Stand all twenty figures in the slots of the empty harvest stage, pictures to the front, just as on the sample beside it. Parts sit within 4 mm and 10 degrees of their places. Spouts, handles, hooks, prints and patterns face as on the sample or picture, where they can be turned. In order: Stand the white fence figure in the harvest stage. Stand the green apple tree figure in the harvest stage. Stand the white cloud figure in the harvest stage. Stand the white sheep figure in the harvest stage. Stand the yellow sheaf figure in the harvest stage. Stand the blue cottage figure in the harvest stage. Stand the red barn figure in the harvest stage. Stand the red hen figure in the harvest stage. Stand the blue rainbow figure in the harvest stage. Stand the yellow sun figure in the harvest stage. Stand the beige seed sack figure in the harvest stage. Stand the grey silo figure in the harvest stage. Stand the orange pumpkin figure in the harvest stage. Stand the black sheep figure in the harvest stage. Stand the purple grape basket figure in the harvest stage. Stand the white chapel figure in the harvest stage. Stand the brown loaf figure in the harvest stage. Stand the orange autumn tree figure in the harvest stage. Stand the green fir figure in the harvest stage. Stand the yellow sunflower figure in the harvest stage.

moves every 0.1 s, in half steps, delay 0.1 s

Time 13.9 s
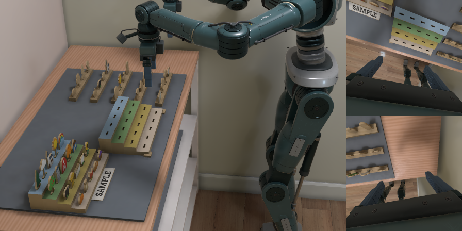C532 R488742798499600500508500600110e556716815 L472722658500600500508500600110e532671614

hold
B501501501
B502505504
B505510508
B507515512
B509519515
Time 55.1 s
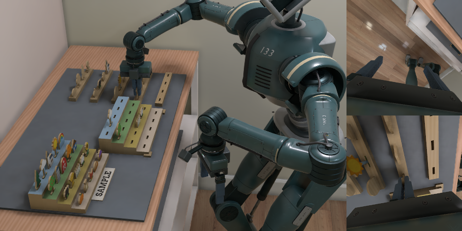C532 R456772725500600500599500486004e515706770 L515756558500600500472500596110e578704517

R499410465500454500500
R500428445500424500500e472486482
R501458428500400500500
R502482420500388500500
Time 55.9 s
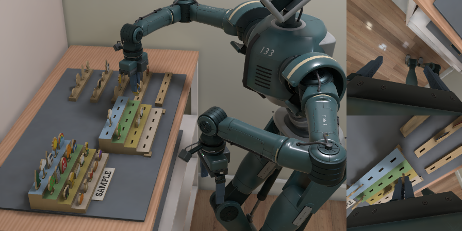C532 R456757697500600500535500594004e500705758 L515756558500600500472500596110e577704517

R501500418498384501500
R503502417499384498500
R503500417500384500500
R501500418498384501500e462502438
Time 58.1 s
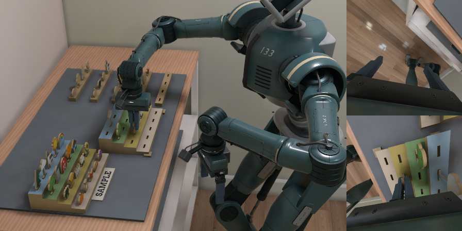C532 R456771660500600500401500516004e484713730 L515756558500600500472500596110e578704517

hold
hold
R500502500500500500511
hold
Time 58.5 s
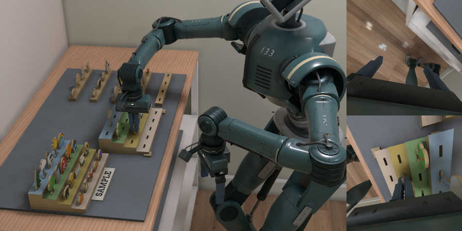C532 R457773660500600500401500516010e484713730 L515756558500600500472500596110e578704517

hold
hold
R498496501
R498478501
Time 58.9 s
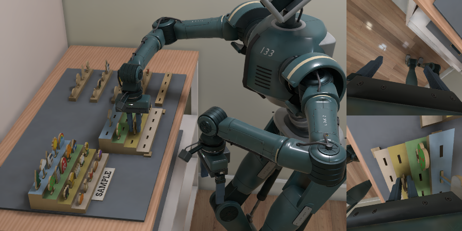C532 R457773660500600500401500516015e484713730 L515756558500600500472500596110e578704517

R500458500
R500448500
R500450504500504500500
R501468521500524500500
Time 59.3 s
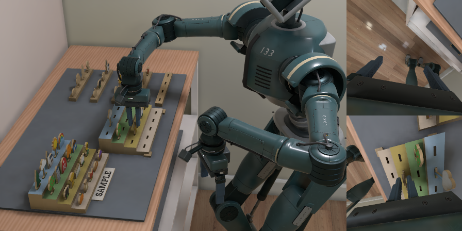C532 R456764660500600500401500516015e484709731 L515756558500600500472500596110e578704517

R502490541500548500511e514486538
R501500568500576500500e525494557
R501500590500598500500e538498575
R502502601500610500500e543496577
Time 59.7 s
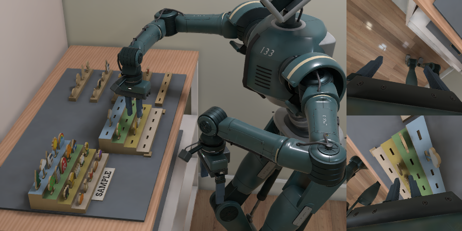C532 R457761671499600499417500555026e489708742 L515756558500600500472500596110e578704517

R502500603502614499500
R502500603502616499500
R502500603500616500500
R502500603500616500500
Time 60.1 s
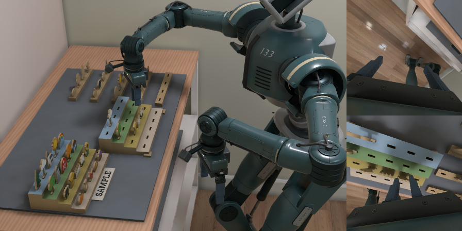C532 R457762693499600500485500599026e500707758 L515756558500600500472500596110e578705517

R502500603500616500500
R502500603500616500500e559482549
R502502603502616499500
R501500604502616499500
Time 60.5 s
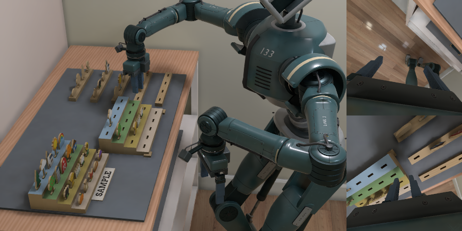C532 R458762715499600500565500576026e513704768 L515756558500600500472500596110e578704517

R502502603500614500500
R503506594500604500500
R502514579500590500500
R501522553503562501500
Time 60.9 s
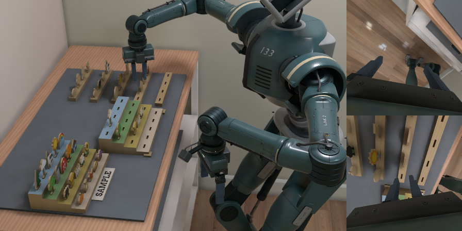C532 R458763735500600500600500507026e523702774 L515756558500600500472500596110e578704517

R501528530503534501500
R501520511
R499508503500502500500
hold
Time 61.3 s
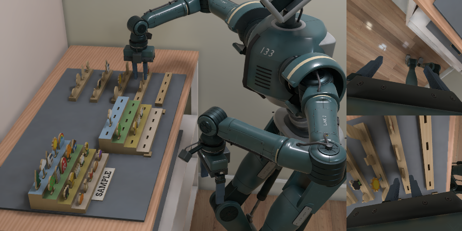C532 R458767741500600501599500484026e524702775 L515756558500600500472500596110e578704517

R500500500
R500500500500500500500
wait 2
R500530500
R501556502500500500489
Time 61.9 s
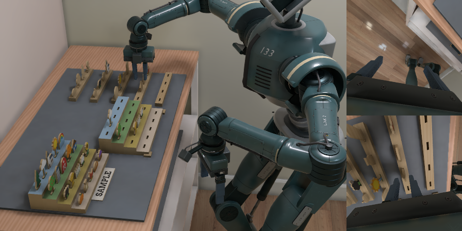C532 R458768741500600501599501484026e524702775 L515756558500600500472500596110e577704517

R501550502
R500526500500500500477
R501510497
R500504500
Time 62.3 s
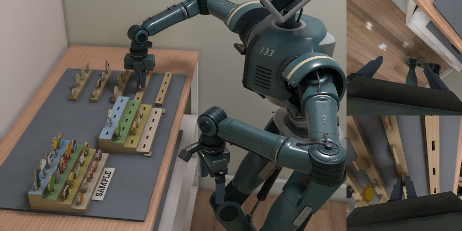C532 R458776741500600501599500484005e523704774 L515756558500600500472500596110e577704517

hold
R500500500
R500482500
R499458498500494500500
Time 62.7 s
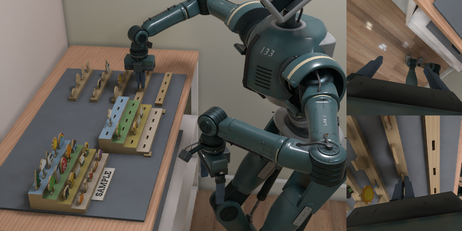C532 R458775741500600501599500484005e523703774 L515756558500600500472500596110e578704517

R499432489500476500500
R496422478500454500500
R494442465500424500500
R495474456499402498500
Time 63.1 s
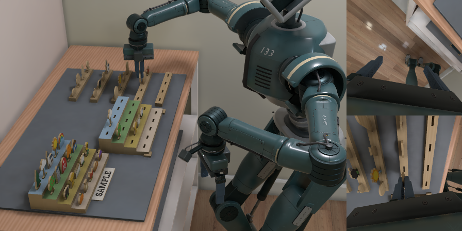C532 R458761737499600501598501517005e523702774 L515756558500600500472500596110e577704517

R492494451499390498500e472504487
R492500451500384500500e471500485
R493500448500384500500
R493500448500384500500
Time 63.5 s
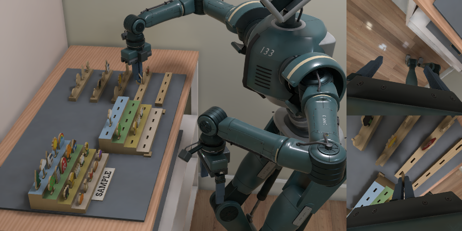C532 R456760725499600501545500589005e517703771 L515756558500600500472500596110e577704517

R493500448499384498500
R494500450497384499500
R494500450498384501500
R494500450500384500500e469502477
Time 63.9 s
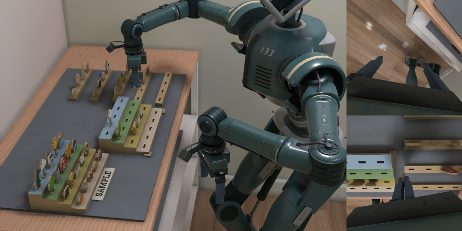C532 R455760714499600499462500593005e510705767 L515756558500600500472500596110e577704517

R493500448500384500500e465498472
R492500451500386500500
R494506454500394500500
R495514461500410500500
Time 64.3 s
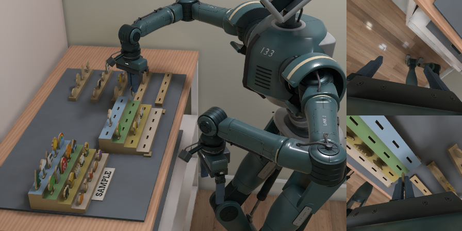C532 R453761705500600500411500545005e503705761 L515756558500600500472500596110e577704517

R496524473498438501500
R498528487498466501500
R500520496500486500500
hold
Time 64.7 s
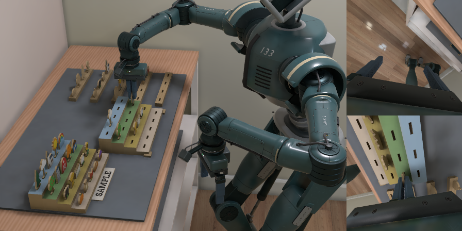C532 R453766701500600500401500516005e501707759 L515756559500600500472500596110e577704517

hold
R501500502500500500500
hold
hold
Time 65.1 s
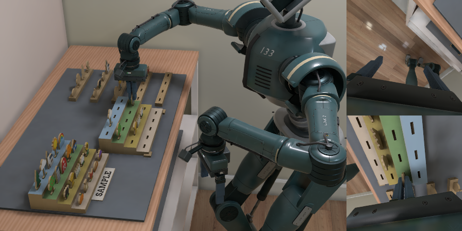C532 R453766701500600500401500515005e501707759 L515756558500600500472500596110e578704517

hold
R497502499
R497506499
R499510498
R500512500
R500514500
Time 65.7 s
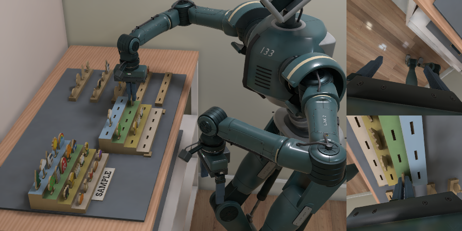C532 R453767701500600500401500516005e501708758 L515756558500600500472500596110e578704517

R500514500
hold
hold
R500502500500500500511
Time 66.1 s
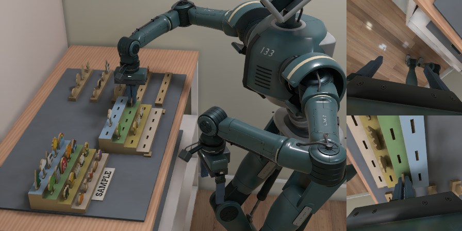C532 R452769701500600500401500516005e501708758 L515756558500600500472500596110e578704517

hold
hold
hold
R500496500
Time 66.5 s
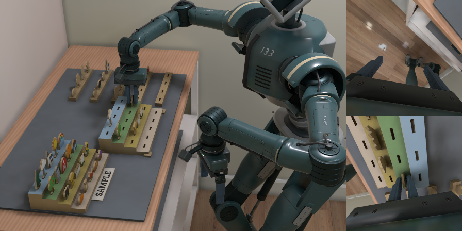C532 R453769701500600500401500516016e501709758 L515756558500600500472500596110e578704517

R500478500
R500458500
R501450502500504500500
R502456508500512500500
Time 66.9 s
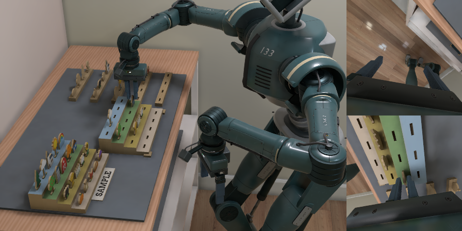C532 R453761701500600500402500518016e501707759 L515756558500600500472500596110e578704517

R503472521500534500500
R505490538500560500510
R509500556500588500500e532486529
R509502566500606500500
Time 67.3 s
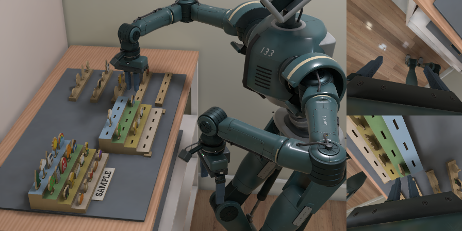C532 R454759709500600500416500555026e506705763 L515756558500600500472500596110e578704517

R509500571500614500500
R510500573499616498500
R509500571500616500500
R511500570502616499500
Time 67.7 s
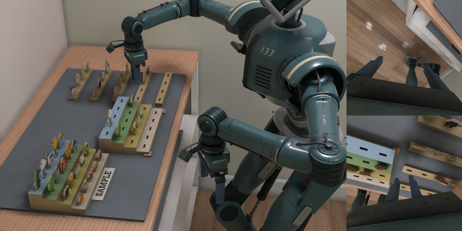C532 R456759724499600499485501599026e515703770 L515756558500600500472500596110e578704517

R511500570502616499500
R510500573500616500500
R510502573500616500500
R509500571500616500500
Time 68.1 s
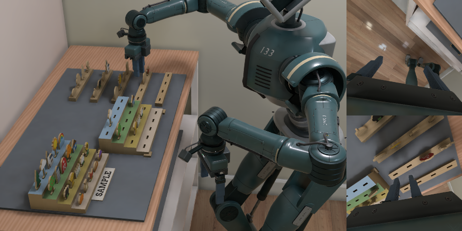C532 R458759739500600500565500576026e524701775 L515756558500600500472500596110e578704517

R511500570502616499500
R510502568502612499500
R509512560500598500500
R507526548501576502500
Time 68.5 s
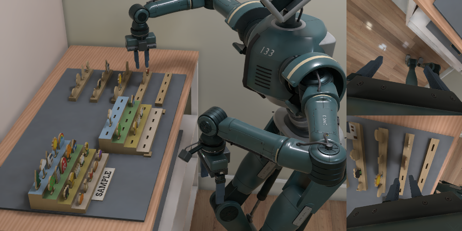C532 R460760753500600500600500507026e531699778 L515756558500600500472500596110e578704517

R505534529502546499500
R503534512500522500500
R499520503
R500508500
